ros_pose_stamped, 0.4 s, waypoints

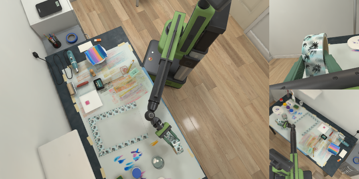R -178 937 122, -87 45 -20, 46 89 -1, 48. Camera 104 992 1278, 9 -28 -96, -95 -31 0
pose: {position: {x: -0.1782, y: 0.9367, z: 0.1219}, orientation: {x: -0.185, y: -0.752, z: -0.148, w: 0.615}}
gripper: {position: 0.0484}

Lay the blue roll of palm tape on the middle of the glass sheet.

pose: {position: {x: -0.0200, y: 0.8973, z: 0.1395}, orientation: {x: -0.341, y: -0.670, z: -0.270, w: 0.602}}
gripper: {position: 0.0389}
